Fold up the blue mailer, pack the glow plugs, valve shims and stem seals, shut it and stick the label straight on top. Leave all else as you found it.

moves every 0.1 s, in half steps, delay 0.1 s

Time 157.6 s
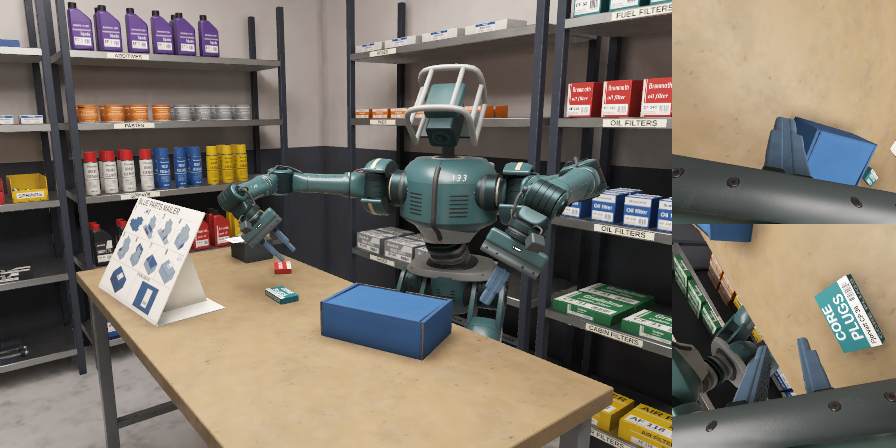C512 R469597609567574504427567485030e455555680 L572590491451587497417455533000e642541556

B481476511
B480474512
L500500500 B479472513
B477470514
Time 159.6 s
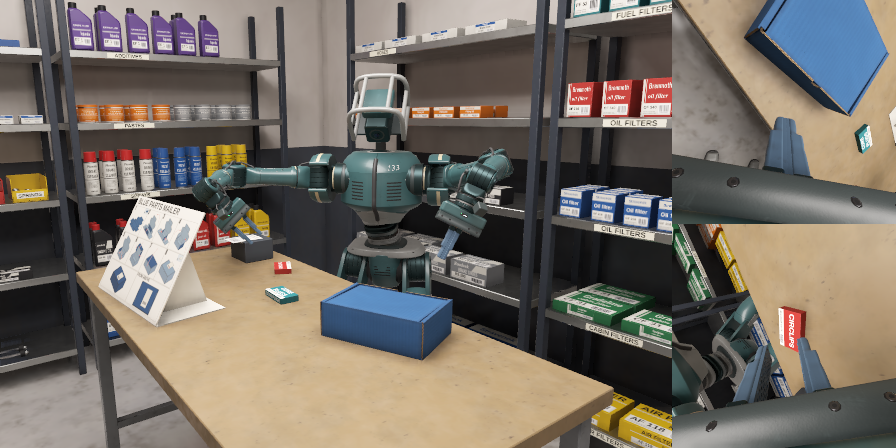C512 R437597663564574520433567468030e405555728 L565590573453587486412455513000e617541653

B469460518
B470460518
B471462517
B472463517
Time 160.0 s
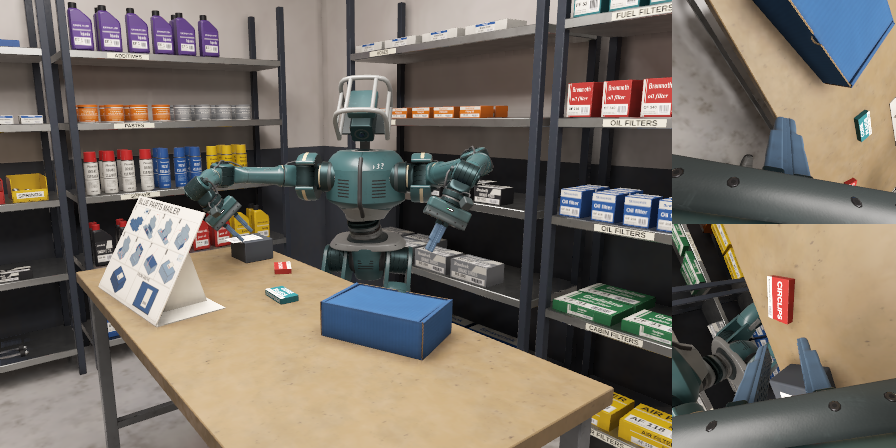C512 R428597674563574523435567464030e393555737 L560590591454587483411455508000e608541674

B473464516
B474466516
B475468515
B476469514
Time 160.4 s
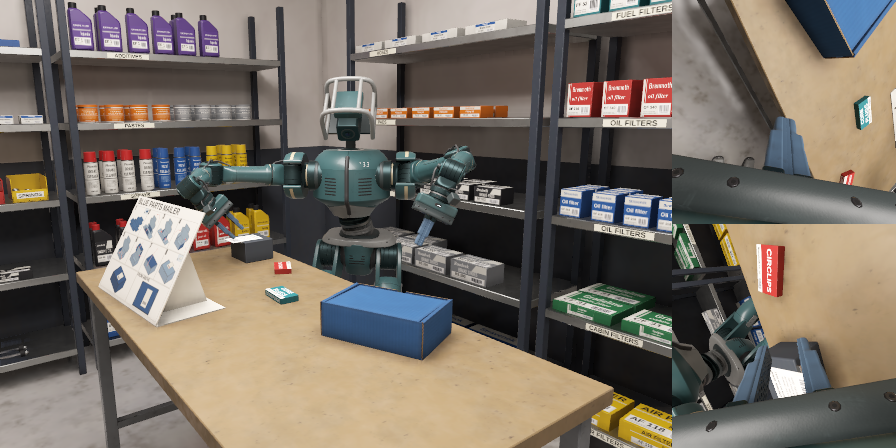C512 R419597683562574526437567461030e381555745 L556590607455587481411455504000e599541691

B478471513
B479472513
B480474512
B482477510
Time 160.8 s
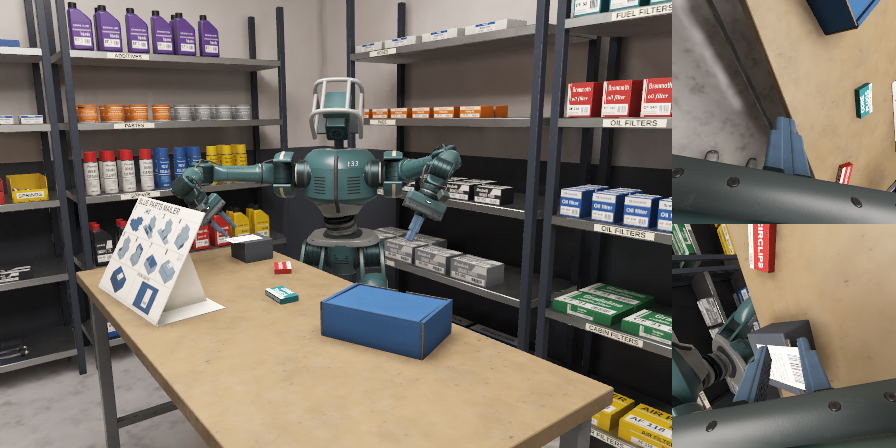C512 R412597690561574529438567459030e372555750 L551590619456587479411455500000e592541705

B484480509
B486481509
B487483508
B489486506
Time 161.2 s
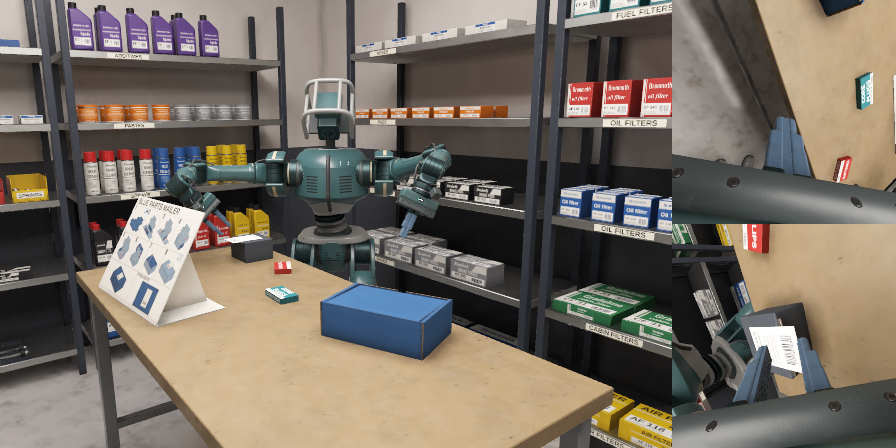C512 R407597695560574530439567457030e365555754 L548590628457587478411455498000e586541715

B491489505
B493491504
B495493503
B497496502
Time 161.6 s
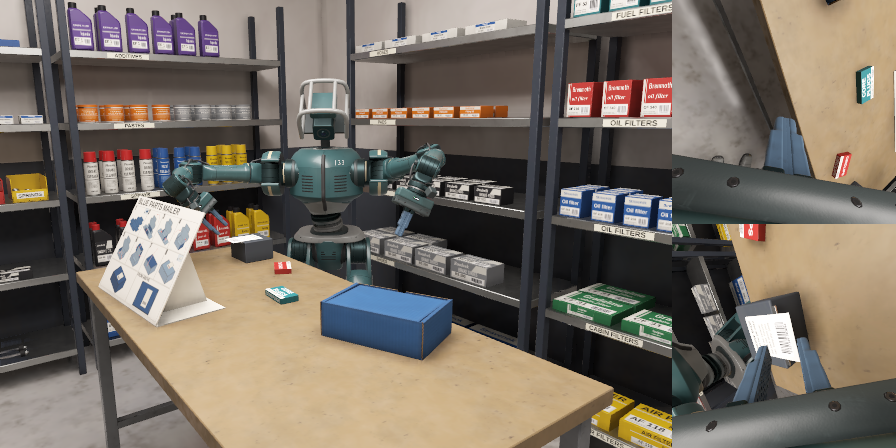C512 R404597698560574531440567456030e362555756 L546590633457587477411455496000e583541719

hold
hold
hold
hold
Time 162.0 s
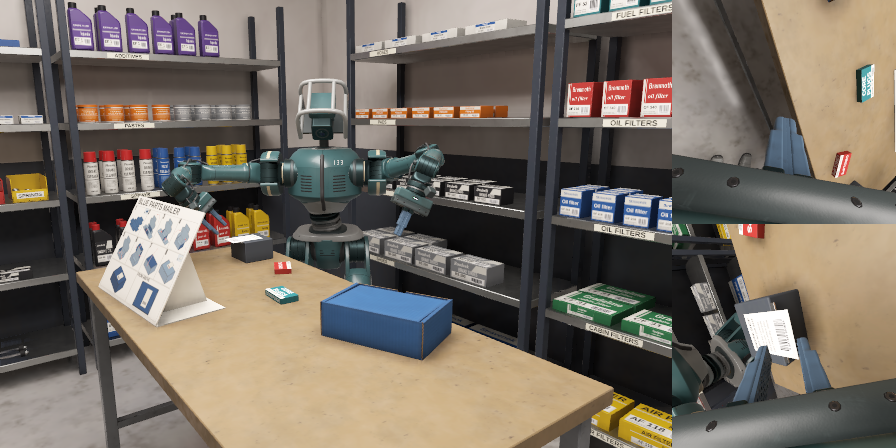C512 R404597698560574531440567456030e362555756 L546590633457587477411455496000e583541720

R502512504504500496500
R506528508508500490500
R511542514511500483500
R517546517515500479500
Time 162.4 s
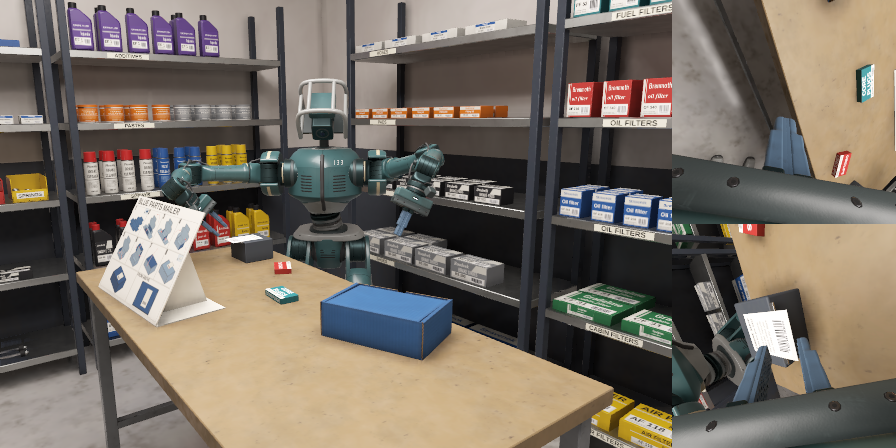C512 R404601699563570534444571459030e362557755 L546590633457587477411455496000e583541720

R525538523515500479500
R529526525511500481500
R525514519507500488500
R519506513506500492500
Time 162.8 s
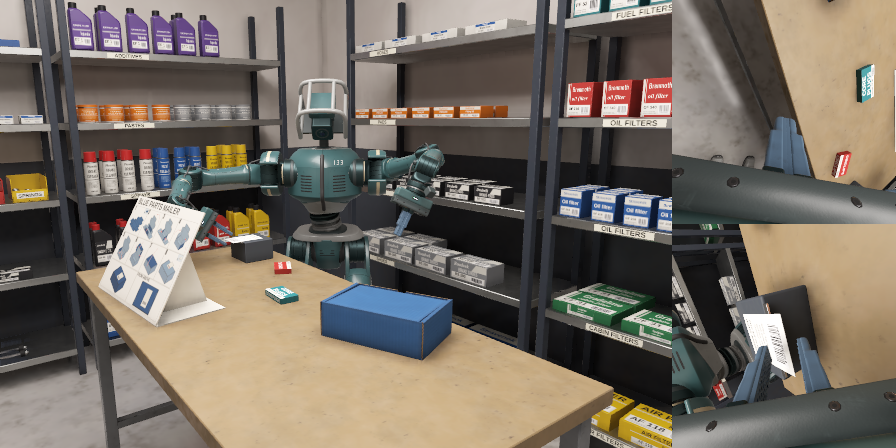C512 R410608704572557540454582466030e362562755 L546590633457587477411455496000e583541720

R510502508
hold
R500500500
hold
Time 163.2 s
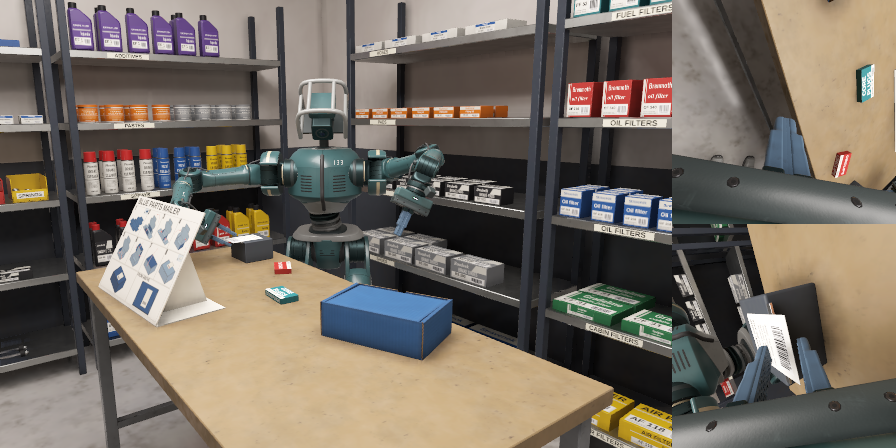C512 R411609705573554541456584467030e362562755 L546590633457587477411455496000e583541720

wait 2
R500496500500500500470
R502490500
R502486502
R504486504
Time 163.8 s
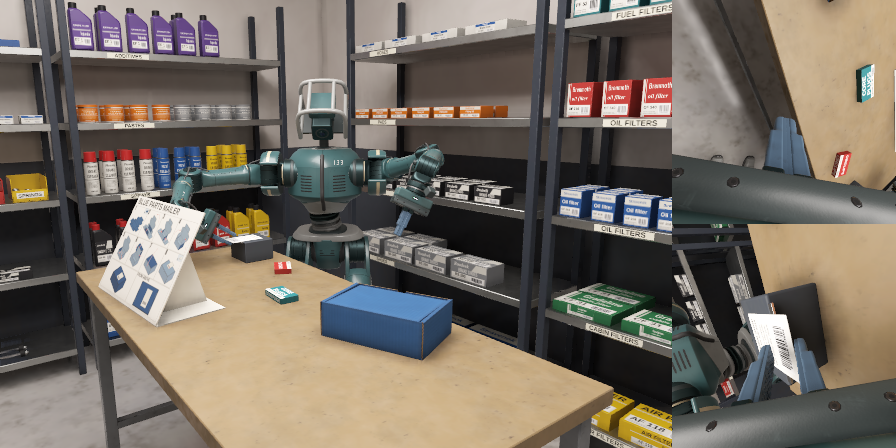C512 R412607705573554541456584467015e362562756 L546590633457587477411455496000e583541720

hold
R500496500
R498492498
R498482498
